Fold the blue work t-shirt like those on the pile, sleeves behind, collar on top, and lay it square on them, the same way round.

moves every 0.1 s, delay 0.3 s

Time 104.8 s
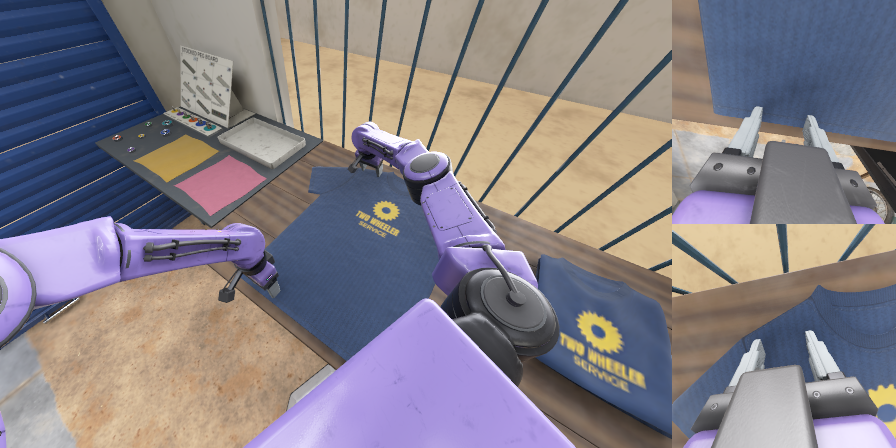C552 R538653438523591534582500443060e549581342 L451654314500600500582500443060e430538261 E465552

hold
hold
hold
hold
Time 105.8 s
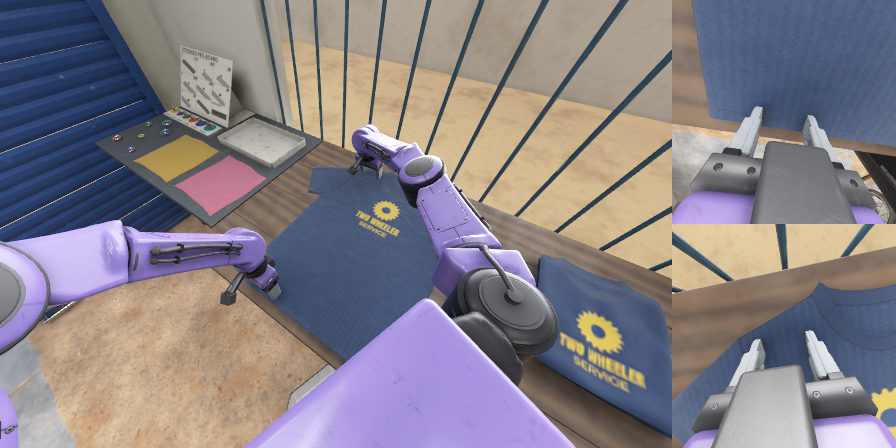C552 R538656438523591533582500443060e547583342 L451657314500600501582500443060e430539262 E465552

R502503501 L500503499
R501504501 L500503499
R501504501 L499503500
R500503501
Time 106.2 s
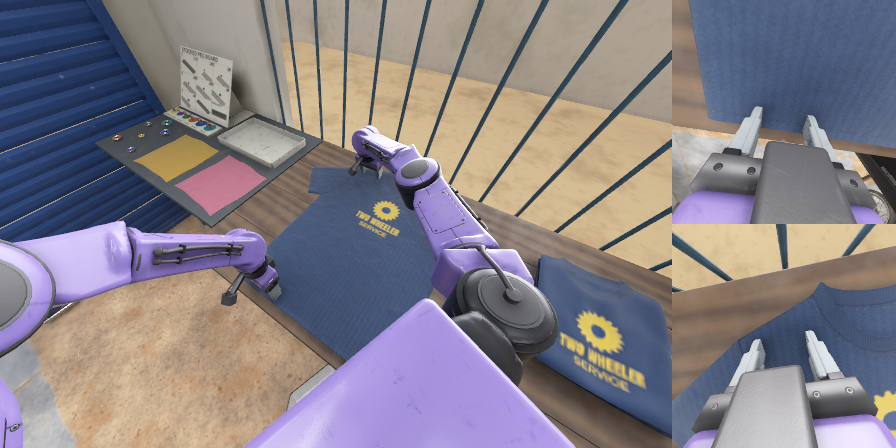C552 R538657439523591533582500443060e546584342 L451658314500600501582500443060e430540262 E465552

R501504501 L499502500
hold
hold
R500504501500500500500
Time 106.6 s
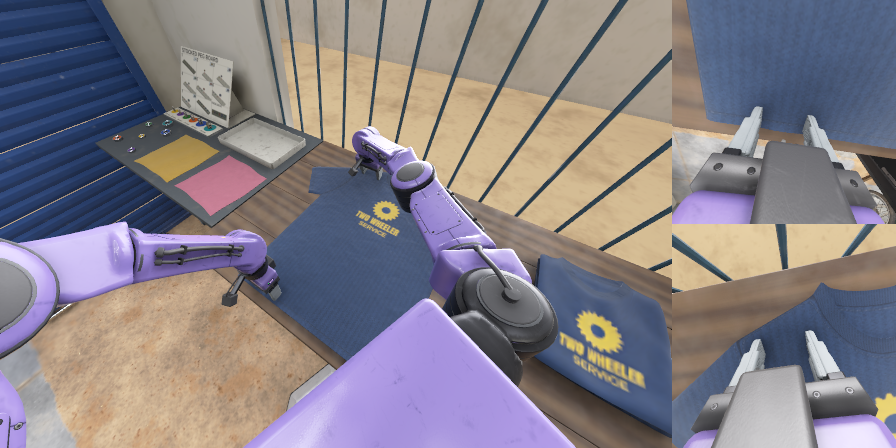C552 R538657439523591533582500443060e543586342 L451659314500600501582500443060e430540263 E465552

hold
hold
hold
hold
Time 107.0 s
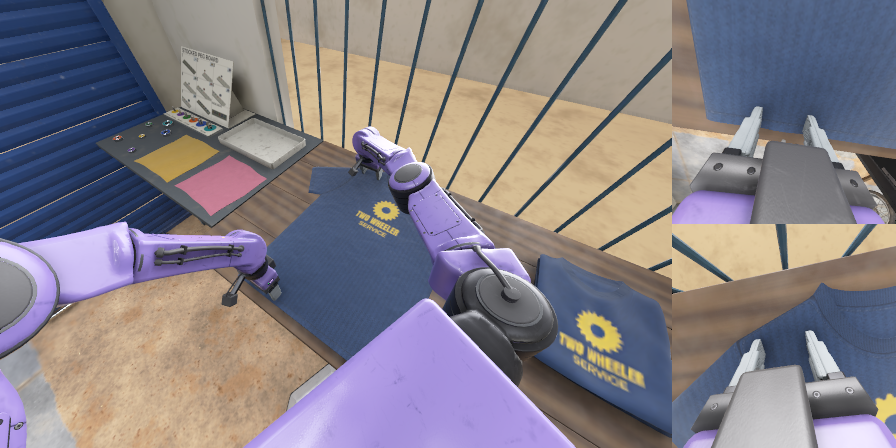C552 R538657440523591533582500443060e542587342 L451659314500600501582500443060e430541263 E465552

L500502501
L500503501
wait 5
R501504501500500500497 L500503500500500500497
hold
R501504501500500500497 L499502500500500500497
hold
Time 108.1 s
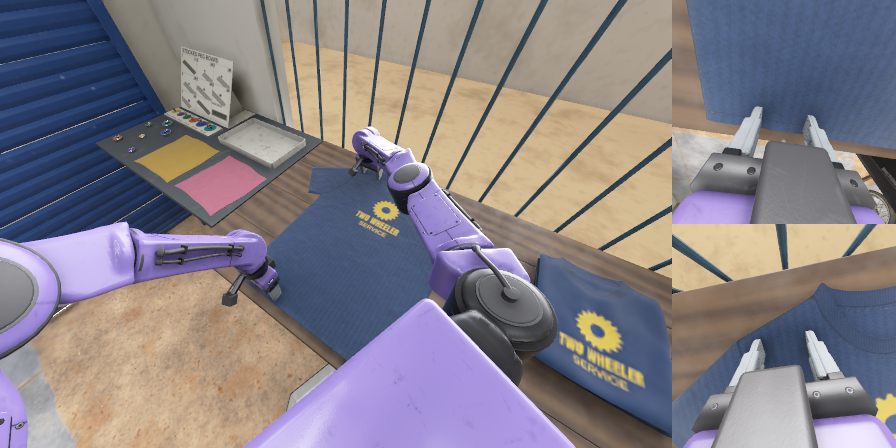C552 R538657440523591533582500443060e542587342 L451659314500600501582500443060e430541263 E465552

R500504501500500500497 L499503501499500500497
hold
R500504501500500500497 L500503501499500500497
hold
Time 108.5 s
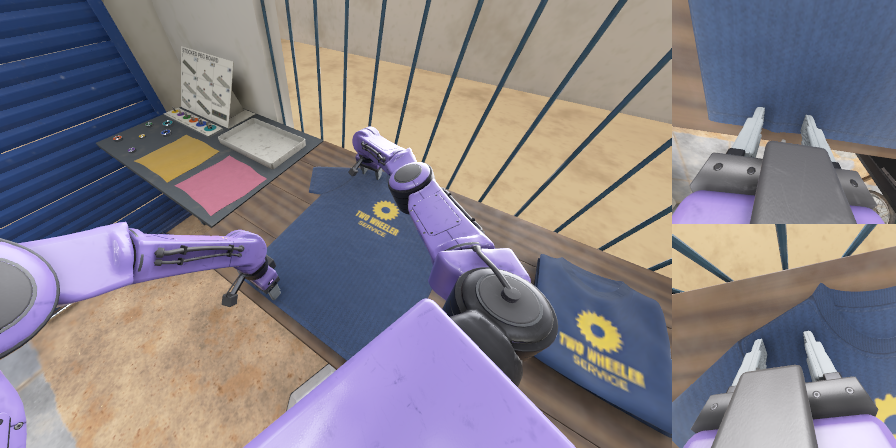C552 R538657440523591533582500443055e543587342 L451659314500600501582500443054e430541263 E465552

R500504501500500500497 L500503501500500500497
hold
R500505501500500500497 L500503501500500500497
hold
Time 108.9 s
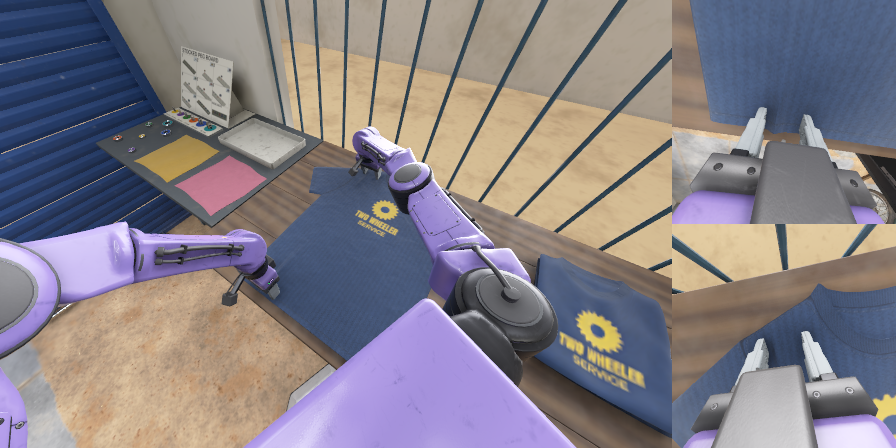C552 R538657440523591533582500443049e542587342 L451659314500600500582500443049e430541263 E465552

R500504501500500500497 L499502501500500500497
L499503501
R500505501500500500497 L499503501500500500497
hold
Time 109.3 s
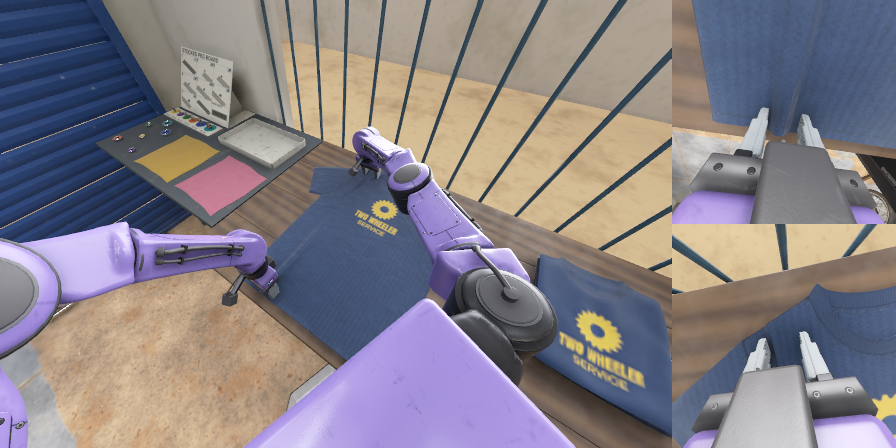C552 R538657440523591533582500443044e542587342 L451659314500600500582500443043e430541263 E465552

R500504501500500500497 L500503501500500500497
hold
R500505501499500500497 L500503501500500500497
hold
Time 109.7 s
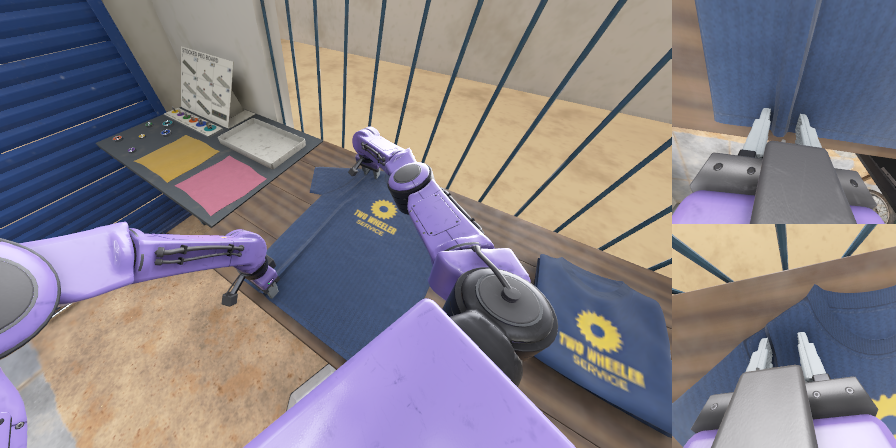C552 R538657440523591534582500443039e542587342 L451659314500600501582500443038e430541263 E465552

R500504500500500500497 L499503500500500500497
hold
R501505501500499500497 L499503501499500500497
hold
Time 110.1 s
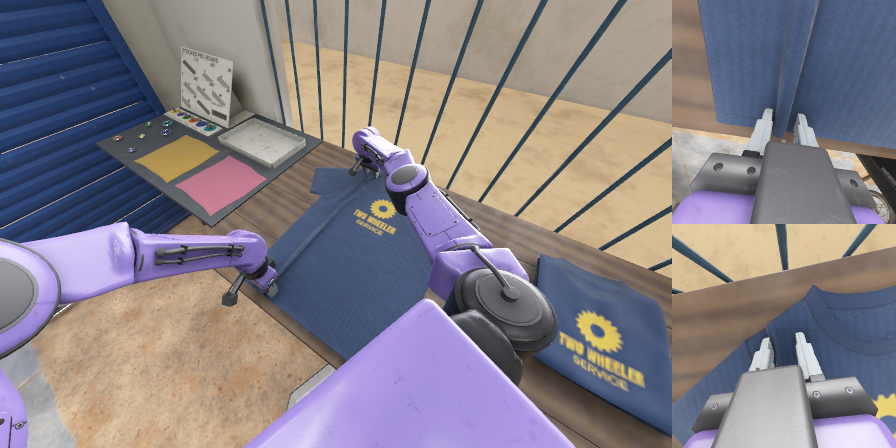C552 R538657440523591533582500443034e540588342 L451659314500600501582500443033e430541263 E465552

R500505501500500500497 L499503501500500500497
R500504500
R500504500500500500497 L500503501500500500497
R500505501
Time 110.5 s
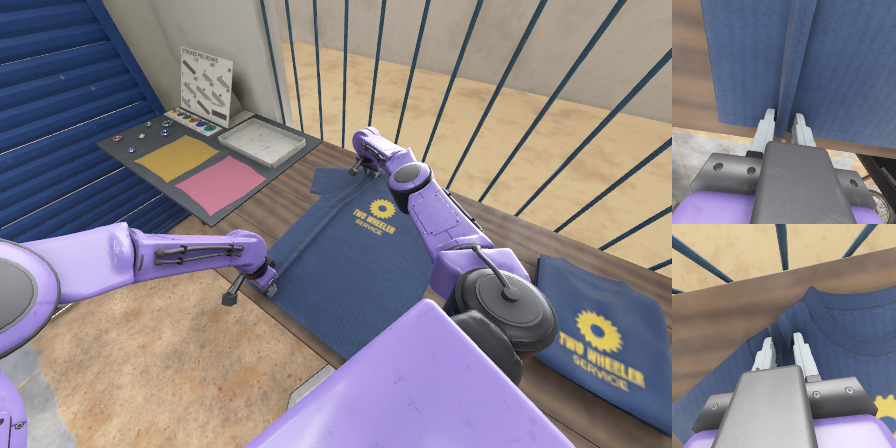C552 R538657440523591534582500443028e542587342 L451659314500600500582500443027e430541263 E465552

R500505501499500500497 L500503500499500500497
hold
R500505500500500500497 L499503500500500500497
R500504500500500500500
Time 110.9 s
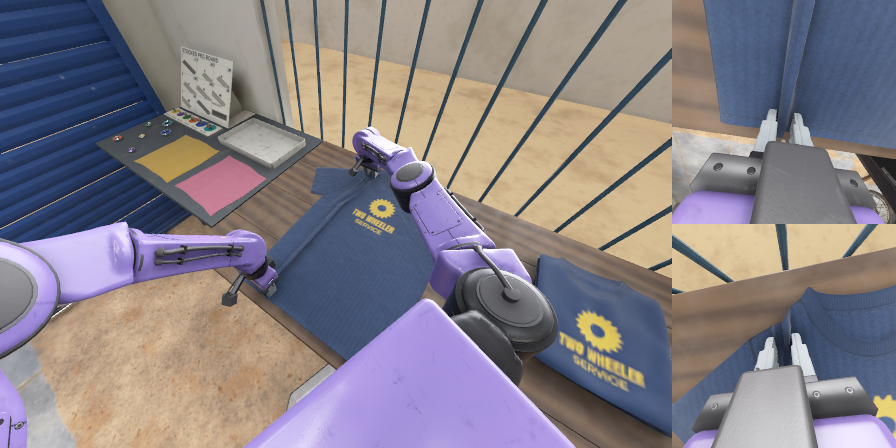C552 R538657440523591534582500443020e542587342 L451659314500600501582500443019e430541263 E465552

R500505500500500500497 L499503501500500500497
R500505501
R500505501500500500497 L499503501500500500497
hold
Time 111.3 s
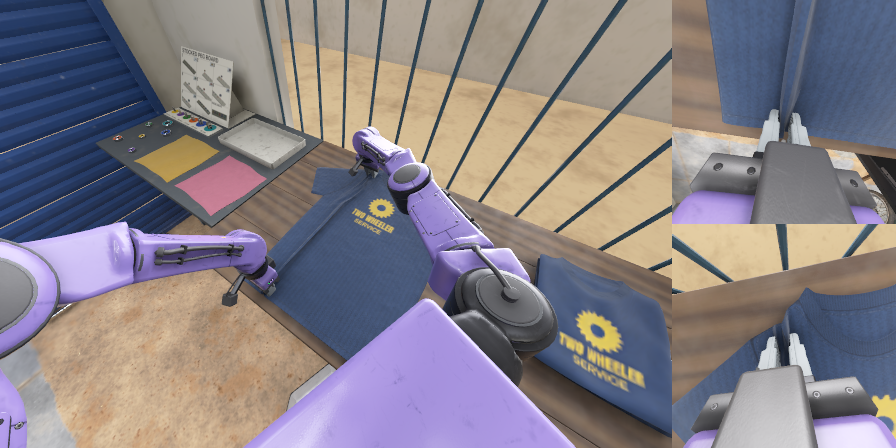C552 R538657440523591534582500443018e543587342 L451659314500600501582500443017e430541263 E465552

R500504500500500500497 L500503501500500501497
hold
R500505501499500500497 L500503501499500500497
hold
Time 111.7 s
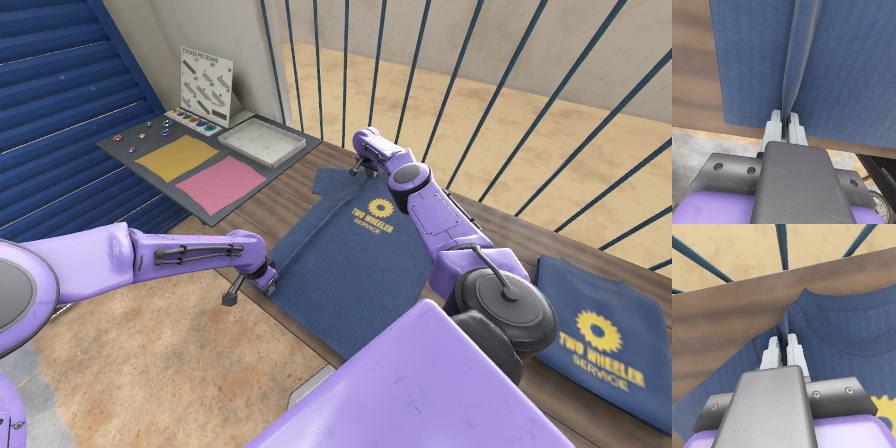C552 R538657440523591534582500443013e542587342 L451659314501600501582500443012e430541263 E465552

hold
L499503500500500500500
hold
L499503500500500500508
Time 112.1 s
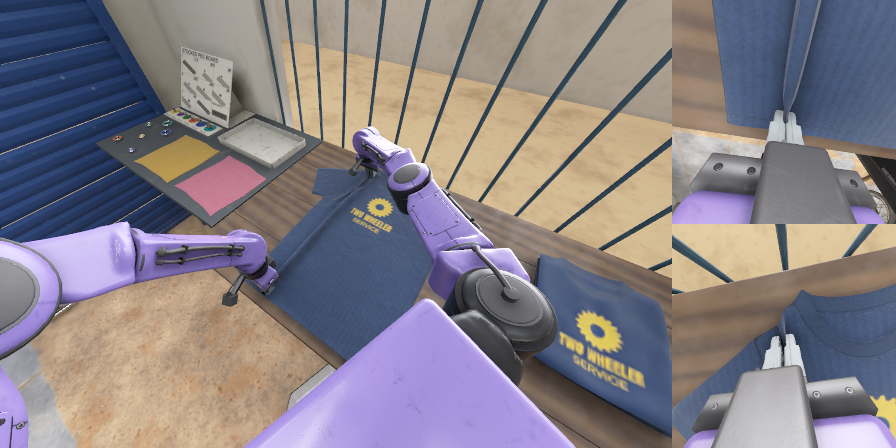C552 R538657440523591533582500443008e541587342 L451659314500600501582500443005e430541263 E465552

hold
hold
hold
R500504500
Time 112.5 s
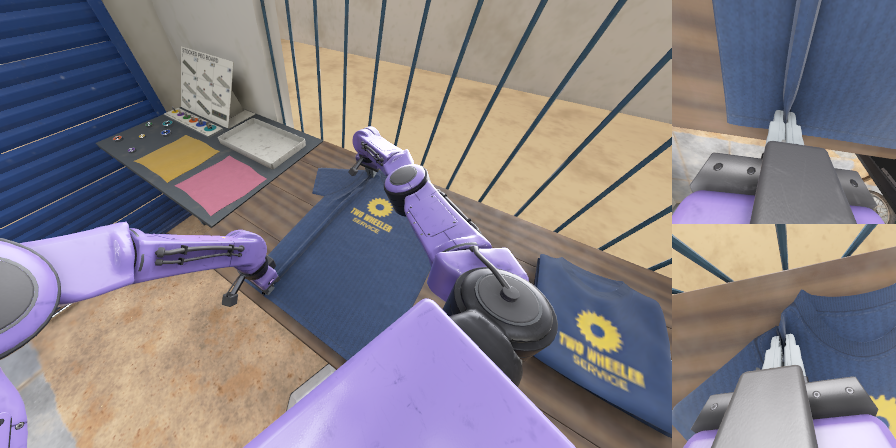C552 R538657440523592533582500443008e540588342 L451659314500600501582500443005e430541263 E465552

hold
R500505501
hold
hold
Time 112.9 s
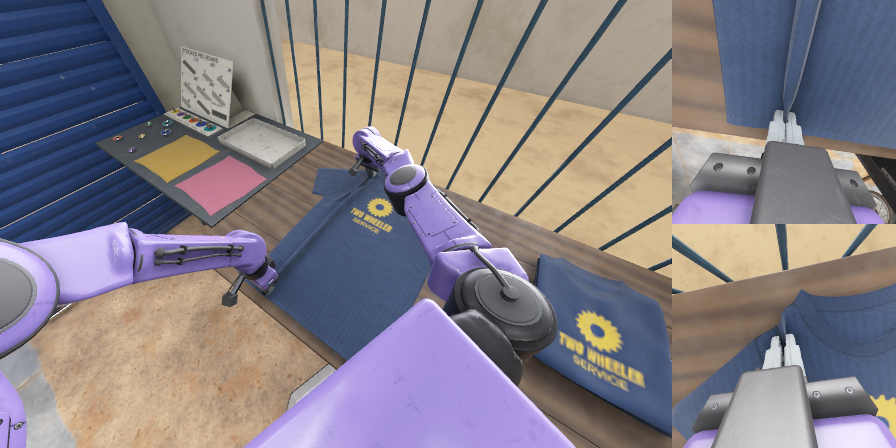C552 R538657440523592533582500443008e541588342 L451659314500600501582500443005e430541263 E465552

hold
hold
R500505501500500500497 L499504501499500501492
hold
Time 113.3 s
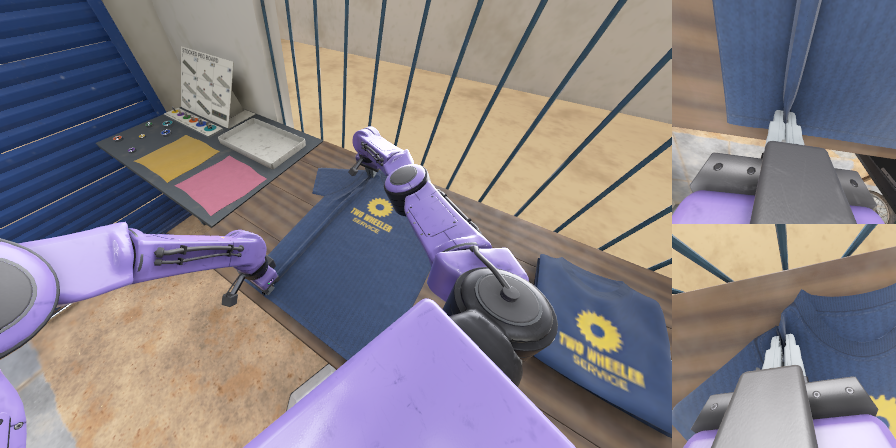C552 R538657440523592533582500443008e540588342 L451659314501600501582500443005e430541263 E465552

hold
L499503501500500500500
R500505500500500500497
hold
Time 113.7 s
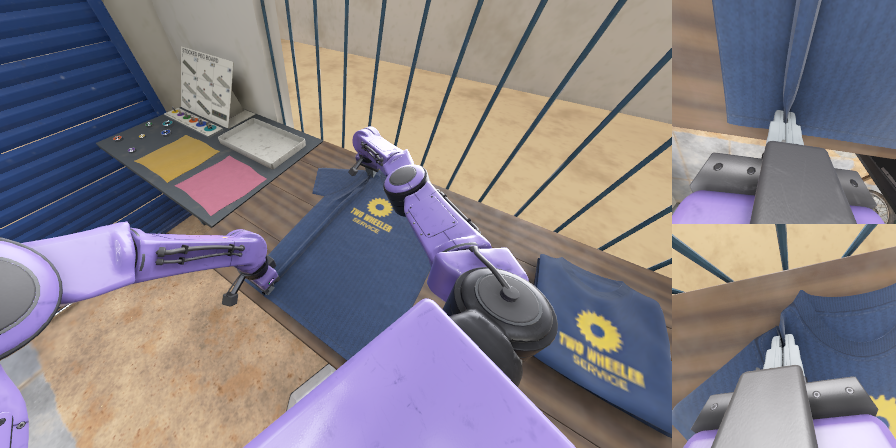C552 R538657440523592533582500443006e540588342 L451659314500600500582500443004e431541263 E465552

hold
hold
hold
R501503500 L500502500
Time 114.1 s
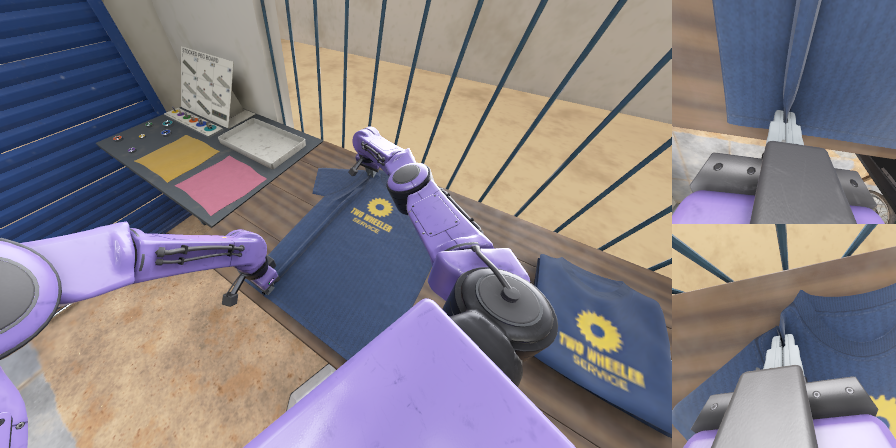C552 R538657440523591534582500443005e542587342 L451659314500600501582500443004e431541263 E465552

R501501500 L500500499e495500499
R502496499 L501495498e493498497
R504491497500500499500 L502490496499500500500e491495495
R507483495500500499500 L504483494
R509477493 L506477492
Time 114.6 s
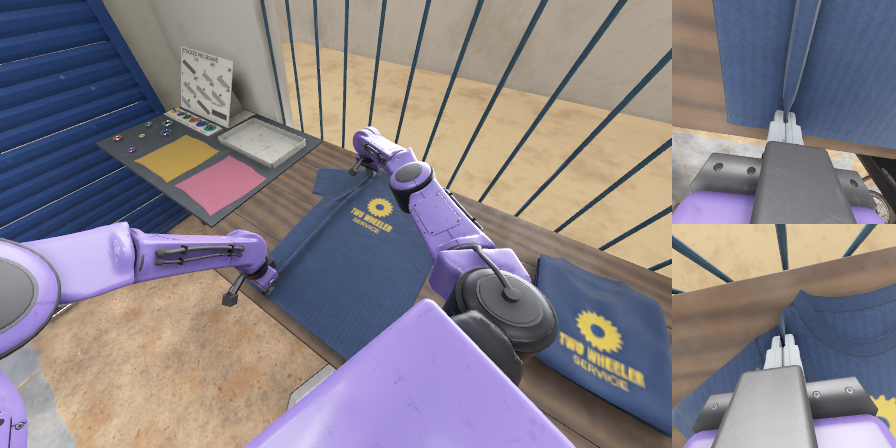C552 R538657439523592533582500443005e544586342 L451659314500600501582500443004e430540262 E465552

R511473491 L509473490
R513471490 L512471489
R516471489 L515471488
R518471488 L517471487
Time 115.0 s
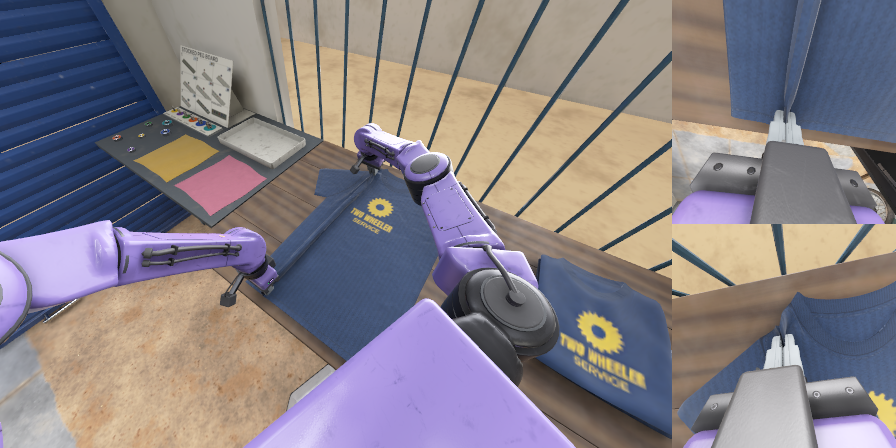C552 R540652438523591533582500443005e554578342 L453653312500600500582500443004e429536259 E465552

R519471487 L519472486
R520472486 L520472486
R520472486e533489489 L521473486
R521472486 L520473486
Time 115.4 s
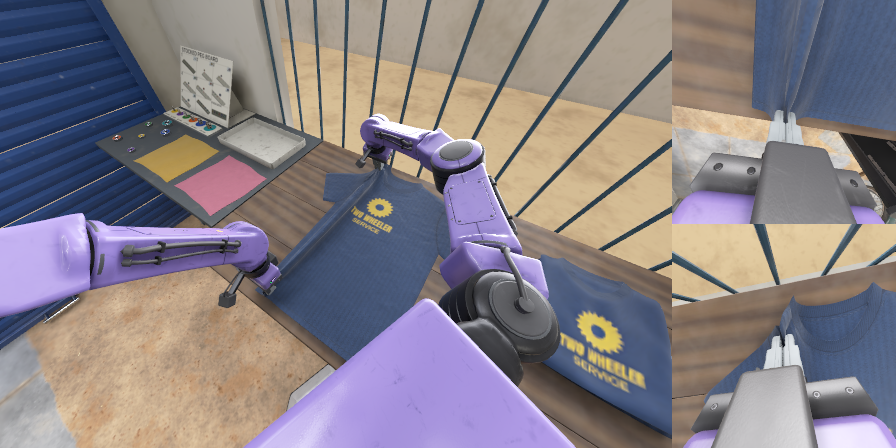C552 R545643434523591533582500443005e565571340 L458644308500600500582500443004e431528254 E465552

R520472486 L520473486
R520471486 L520472486
R520471486 L519472486
R520471487 L519472486
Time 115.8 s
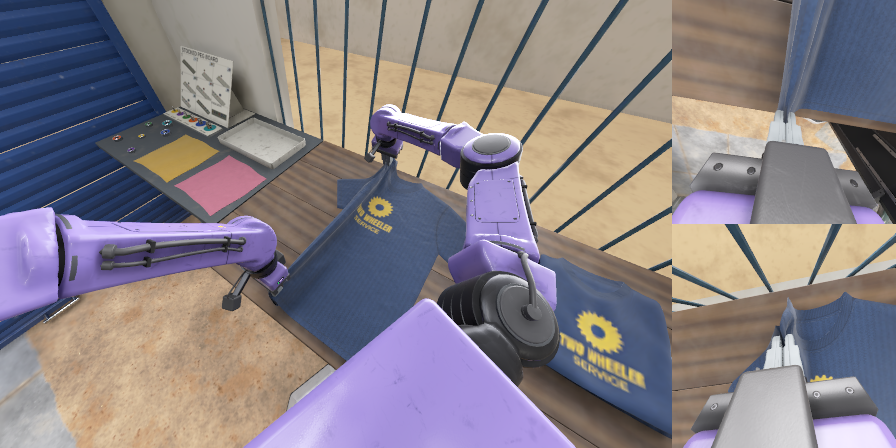C552 R552634430523591533582500443005e576567337 L464635304500600500582500443004e434522249 E465552

R520471487 L519472486
R520471487 L519472487e502488484
R520471487 L519472487
R520471487 L519472486
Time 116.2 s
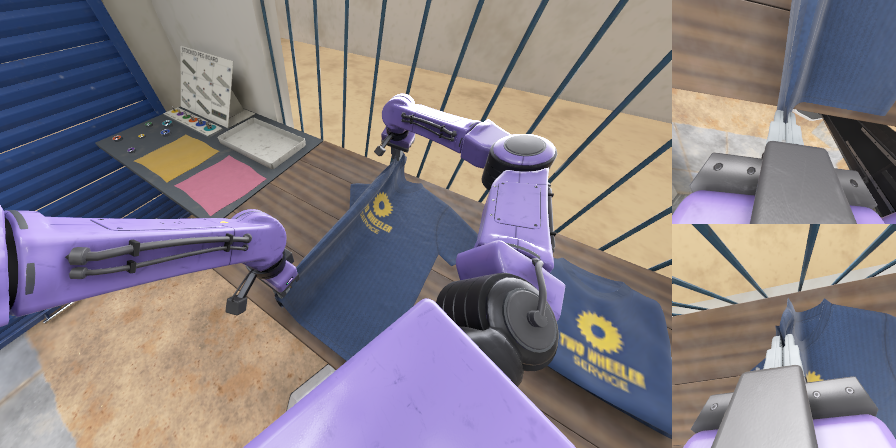C552 R558625425523591533582500443005e584565332 L470626299500600500582500443004e436517244 E465552

R520471487 L519472486
R520472487 L519472486
R520472487 L519472486
R519472487 L519472486
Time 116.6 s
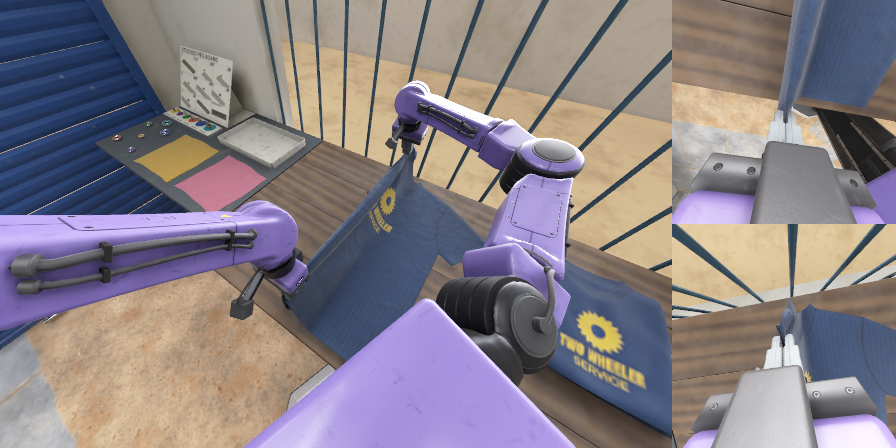C552 R563617422523591533582500443005e590565329 L476618296500600500582500443004e436514240 E465552

R518473488 L518474487e498495490
R517475489 L516477488e493498494
R514479491 L513480490e492499497
R512483492 L510484492
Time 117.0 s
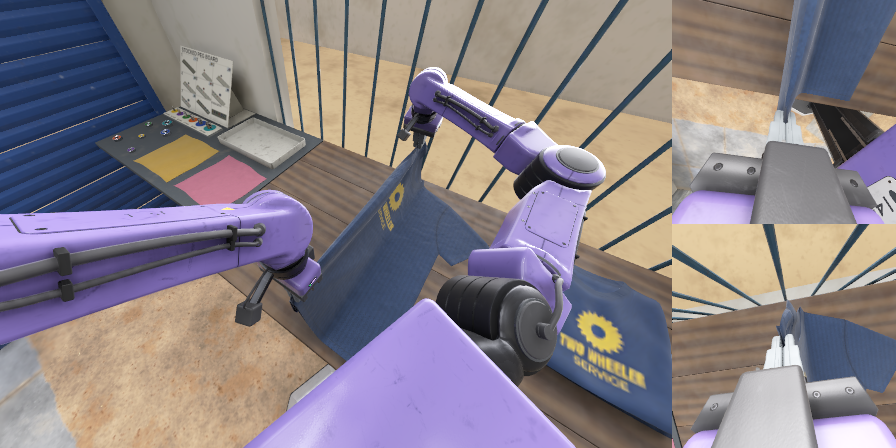C552 R569608417523591533582500443005e595566325 L482609291500600500582500443004e438510234 E465552

R508488495 L508489495
R506492496 L505493496
L503496498
hold
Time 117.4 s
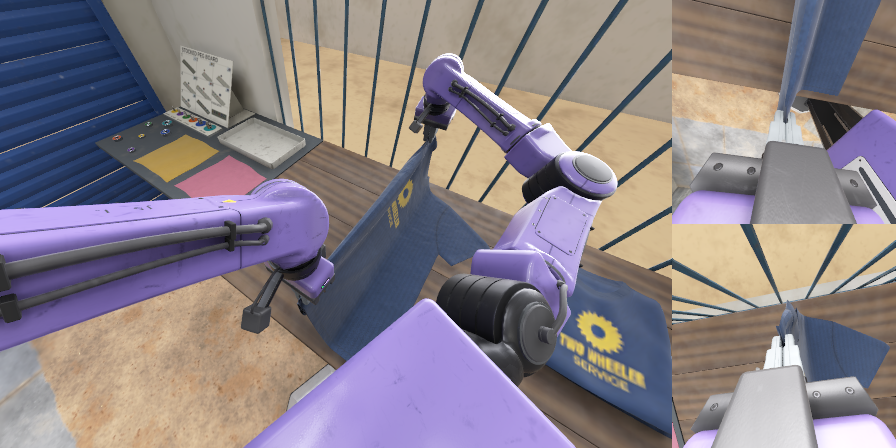C552 R575600414523591533582500443005e599567322 L487601287500600500582500443004e436509232 E465552

hold
hold
hold
hold
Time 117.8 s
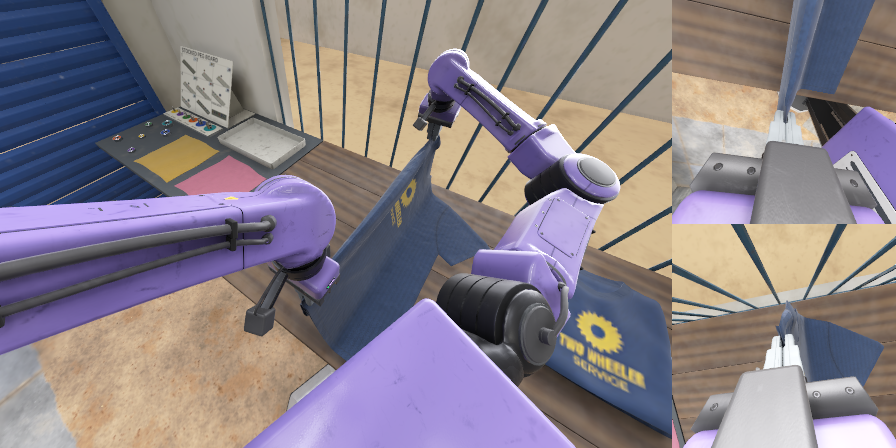C552 R576599413523591533582500443005e599568321 L488600287500600500582500443004e437509231 E465552

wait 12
R500500500 L499500500
R499501501 L498501500
R498503501 L497504501
R496506502 L496506502499500499500
R494508503 L494509503
R493511505 L493511504499500498500
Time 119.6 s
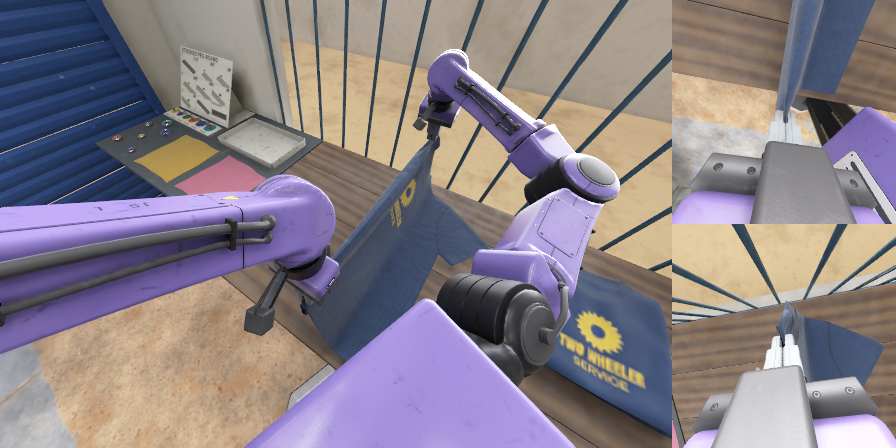C552 R576599413523591533582500443005e599567321 L488600287500600500582500443004e437509231 E465552

R491513506 L491514505499500498500
R490516507 L489516506498500498500
R488518508 L488518507498500498500
R487519509 L486519508498500498500
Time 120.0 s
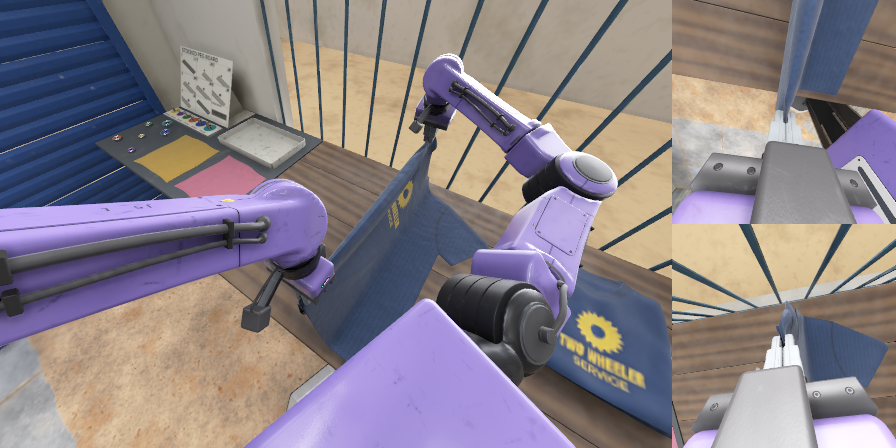C552 R574602414523591533582499443005e598567322 L487603288501600499582498443004e436510233 E465552

R486520509 L486520509499500498500
R486520509 L486521509499500497500
R486521509 L485521509498500497500
R486521509e489503509 L485521509
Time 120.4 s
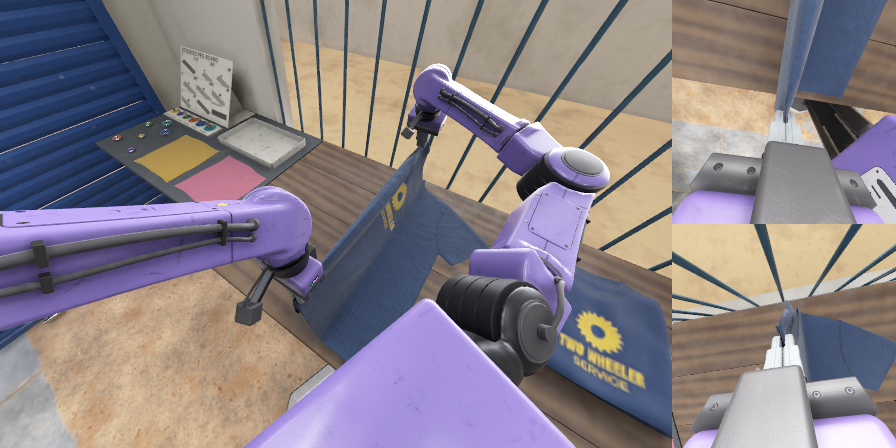C552 R570608417524591533582499443005e596566324 L483609291504600497582495443004e433512236 E465552

R485521509e488502509 L485521509498500498500
R485521509 L485522509498500498500
R485521509 L485522509498500497500
R485521510 L485522510
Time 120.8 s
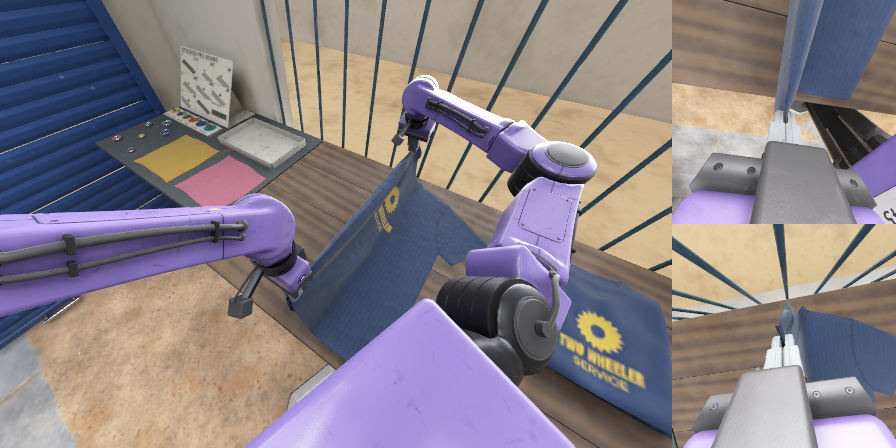C552 R566615420524591533582499443005e592565327 L478616294507600495582492443004e430516241 E465552

R485521510 L485522510499500497500
R485522510 L484522510498500497500
R485522510501499500500 L484522510498500496500
R485522510 L484522510497500496500
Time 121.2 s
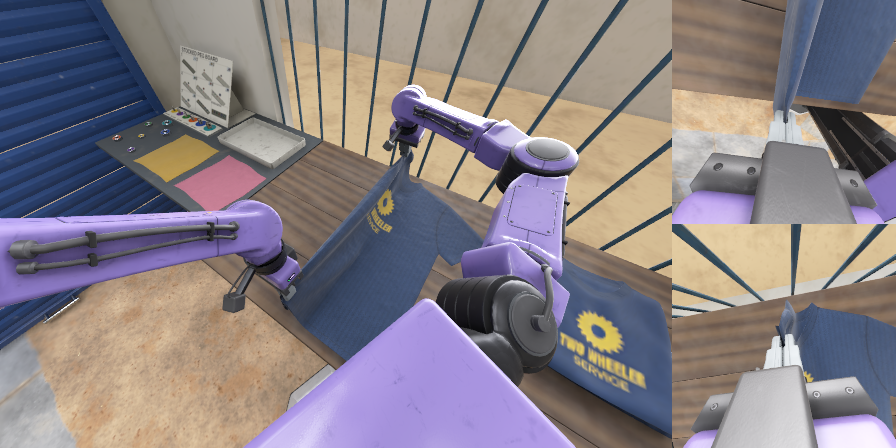C552 R560622424524591533582499443005e586565331 L473624297510599493582488443004e426522246 E465552

R485523510 L484523510496500495500
R484523510501500499500 L484524510496500495500
R483524511 L484524510496500494500
R483524511502500499500 L483524510496500494500
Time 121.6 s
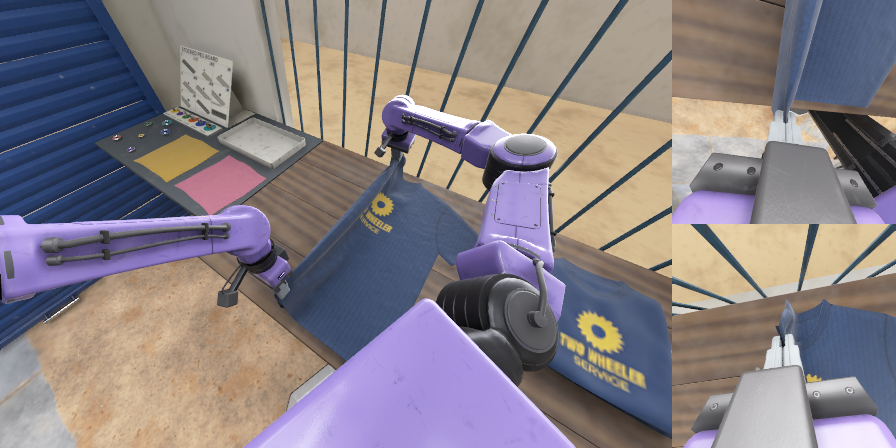C552 R555630427523591534582500443005e580566335 L468631301514598490581482444004e421528250 E465552

R483523511 L483524511496500494500e481530510
R484523511 L483524511496500494500
R484523511501500499500 L483523511496500494500
R484523511501500499500 L483522511496500494500
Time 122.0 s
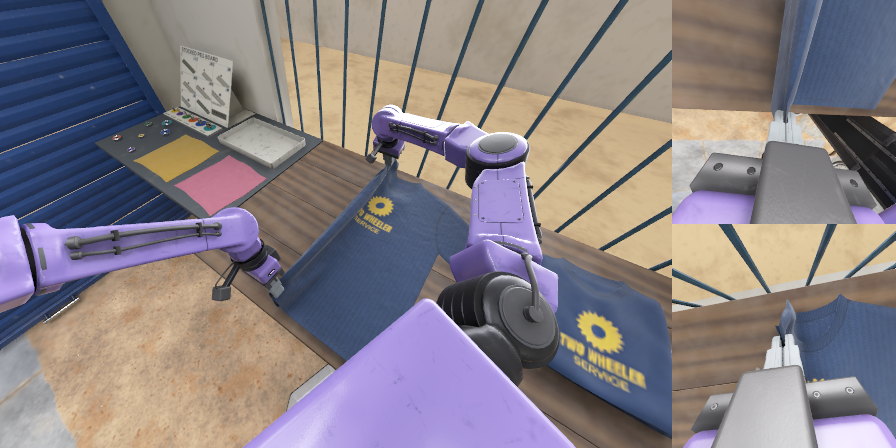C552 R550638430524591535582500443005e573568338 L463639304521597485579474445004e416537254 E465552

R484521511 L484521511496500494500
R485520511502500499500 L484521510496500494500
R485518510 L485520509496500494500
R486517510 L486518509496499494500
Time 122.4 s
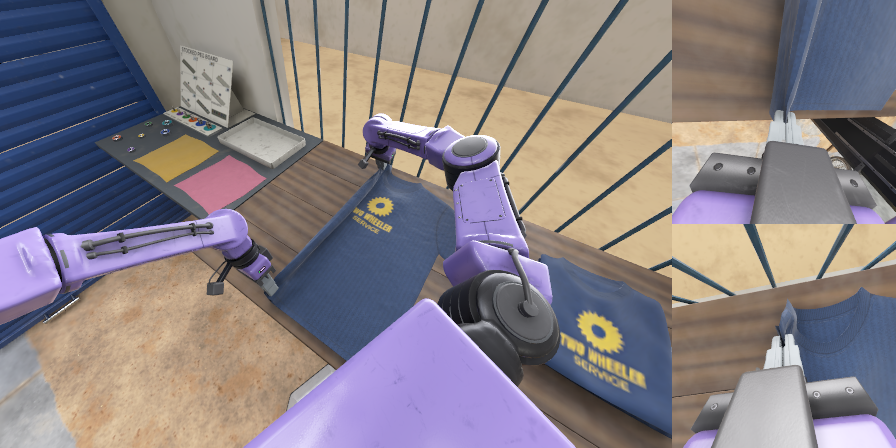C552 R545645434525590535582499443005e564571341 L457646308527594481577466446004e411547257 E465552

R487515508 L487515509496499494500
R489513507501500500500 L489513508496500495500
R491510506 L491510506497500495500
R493508505 L493508504
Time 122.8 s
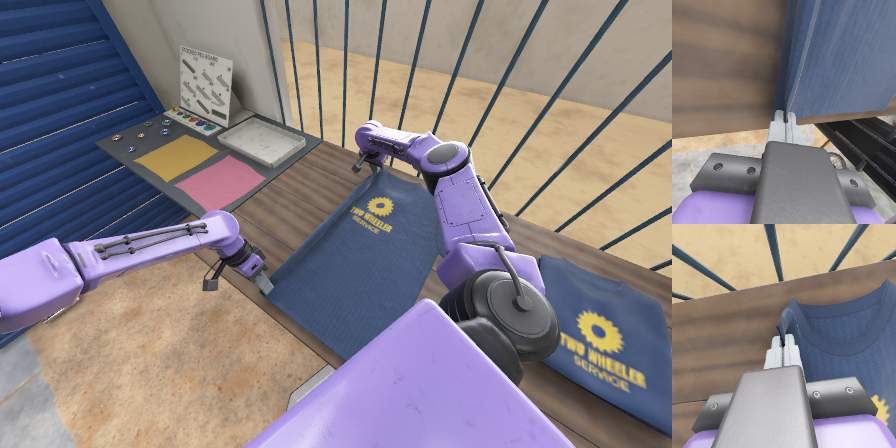C552 R541650437526590536582499443005e557575342 L453652311533592477575460448004e409554258 E465552

R495505503 L495505502498500498500
R497504502 L497504501
L498502501499500499500
hold
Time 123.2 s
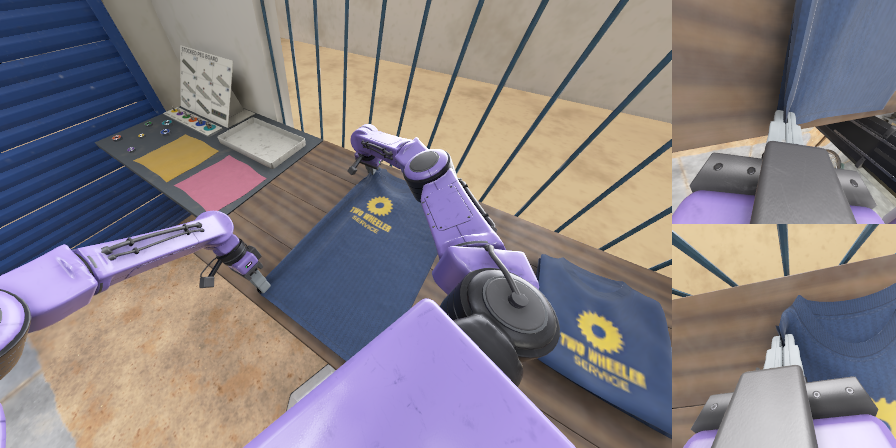C552 R538654439526589537582500443005e550579343 L450655313538589474573454449004e408560260 E465552

hold
hold
hold
hold
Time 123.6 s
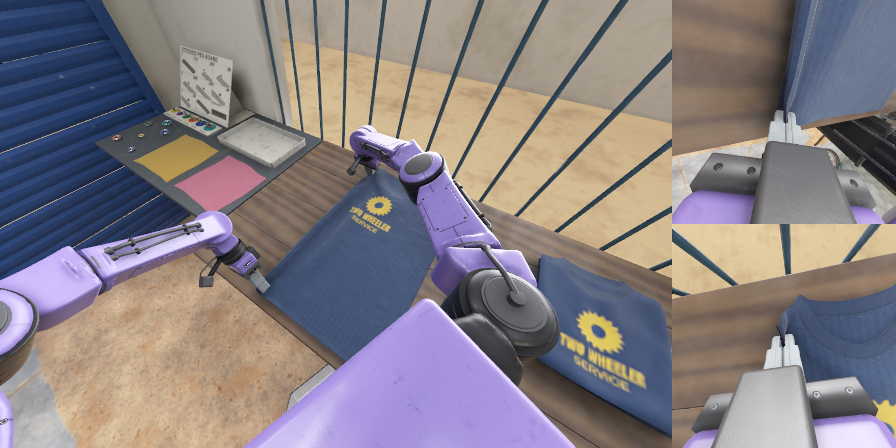C552 R537654439526589537582500443005e548581343 L449656313538588473573453450004e408562260 E465552

R500500500500500499520 L500500500500500500520
hold
hold
hold
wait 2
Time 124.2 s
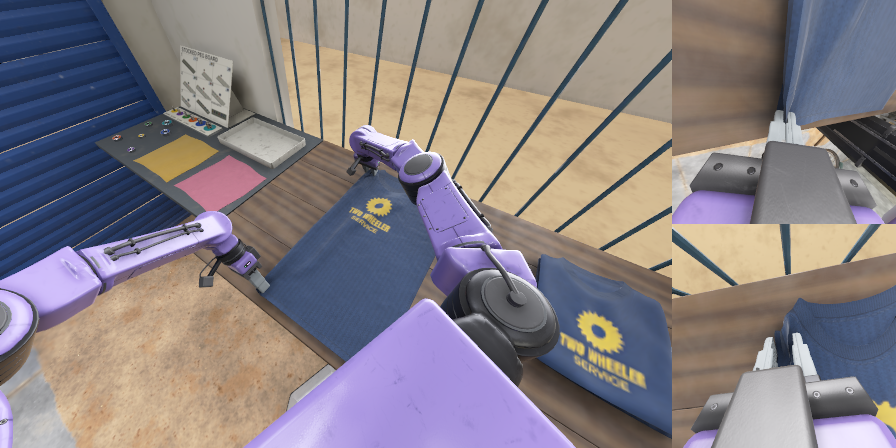C552 R537654439526589537582499443025e547581342 L449656313538588473573453450004e408562260 E465552

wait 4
R500498500 L499498500
R499495501 L497496502
R498491501 L494492504
R496485501501500500500 L491488507
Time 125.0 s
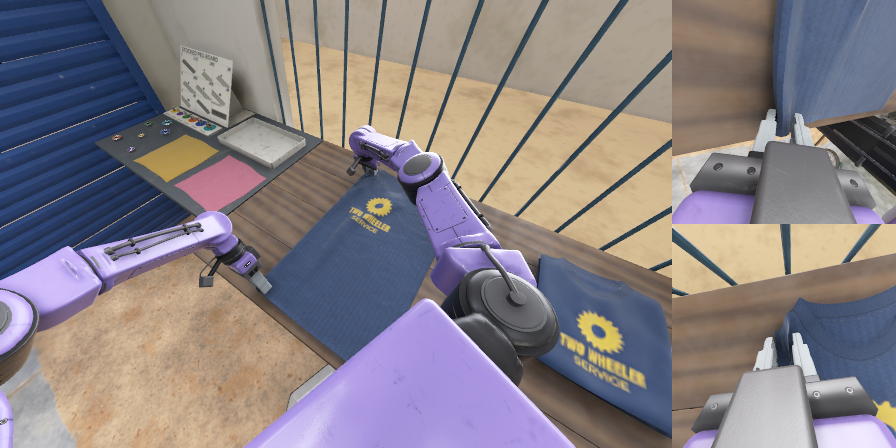C552 R537654439526589537582499443025e547581342 L450656313538588473573453450024e408562260 E465552

R496481501 L491484507501500501500
R497477501 L493482505503500504500
R498477499499500501500e508490500 L496480503504500506500
R499476498 L498479501505500508500
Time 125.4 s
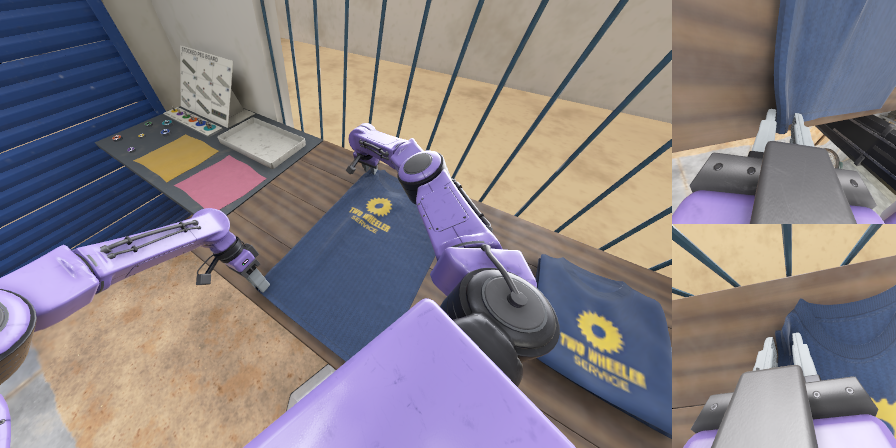C552 R536652440526589537582499443025e548579343 L448653315538588473573453450024e408561260 E465552

R500477495498501501500 L498478501506500508500
R501477494498501501500 L498478501506500508500e502474492
R502477491498500501500 L498478501506500508500e502476492
R502478490498500502500 L499477501505500508500
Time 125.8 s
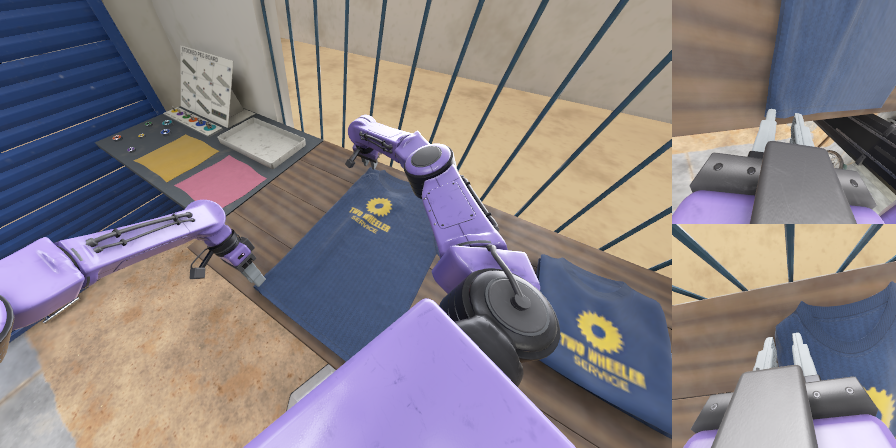C552 R536645440526589537582500443025e550576343 L446648316534591476575459448024e408556259 E465552

R503481490 L499479500505500507500
R503485492498500501500 L500483500504500506500
R502490494 L500489500
hold
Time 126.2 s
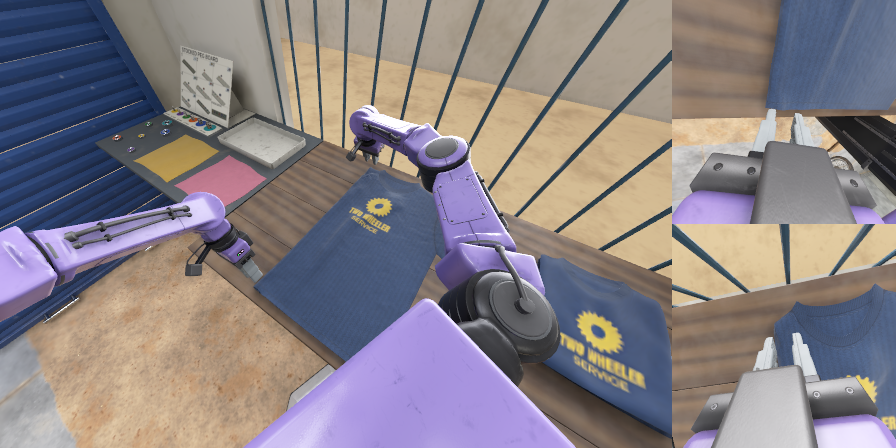C552 R536637437524590535582500443025e557570342 L446640316524596483579471446024e410546256 E465552

hold
hold
hold
Le494506499
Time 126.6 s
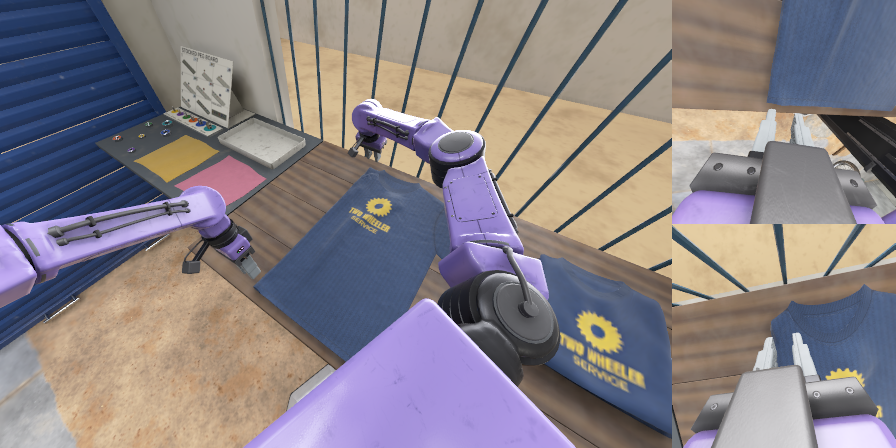C552 R537634435524591534582500443025e559569342 L445636317520597486580476445024e410543255 E465552

Le484516497
Le474529495
Le470537494
Le472542495
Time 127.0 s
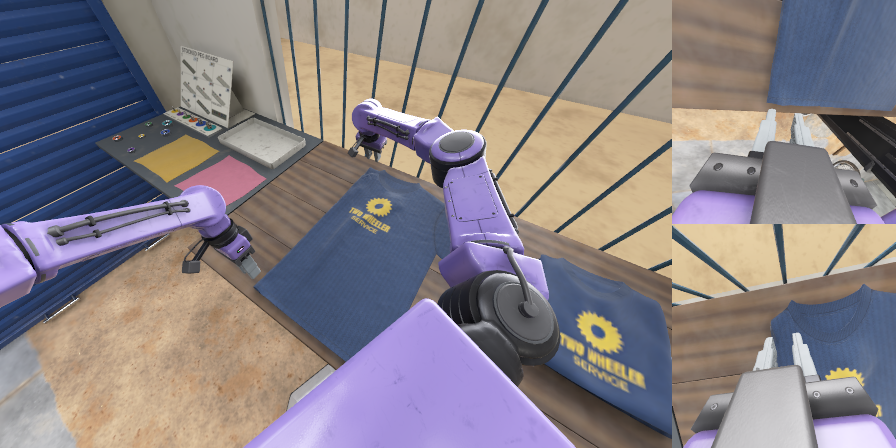C552 R537634435524591534582499443025e559569342 L446636316520597486580476445024e410543254 E465552

Le475544494
Le479545494
R501500500500500500534 L500500500500500500536e483546494
R502500499 L501500499e489537496
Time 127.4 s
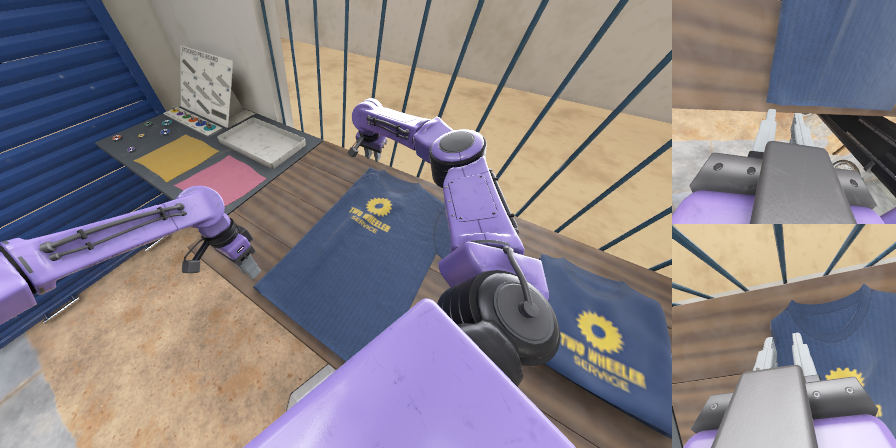C552 R537634435524591534582499443025e559569342 L446636316520597486580475445024e400556252 E465552

R504500498 L502500498501500501500e495518498
R507500496 L507500495
R513500493499500501500 L513500491501500502500
R519500490 L520500487502500503500
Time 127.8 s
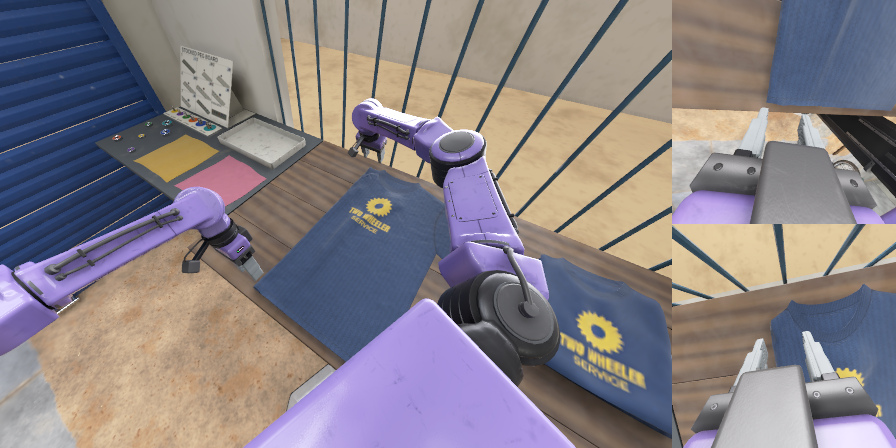C552 R537634435524591534582499443060e559569342 L446636316520597486580475445059e396567251 E465552

R524501487498500502500 L525501483502500503500
R528502484 L529501480503500504500
R531502482498500502500 L532501478503500504500e504493503
R532503481498500502500 L533501477503500504500
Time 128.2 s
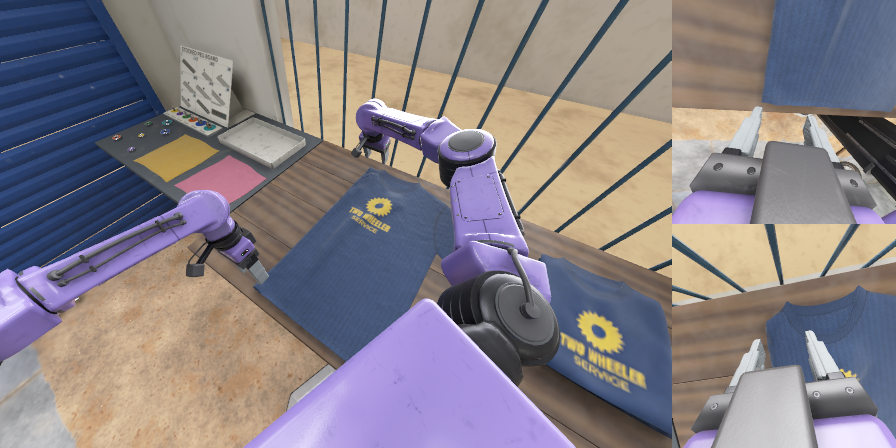C552 R540634433523591533582500443059e563568341 L449636314518597487580477445060e396567251 E465552

R532503481497501502500 L534501477503500504500
R532504481497500502500e533505485 L534502476503501504500
R531504481497500502500e531507485 L534503476503501504500
R532505481e531509484 L533503477503500504500
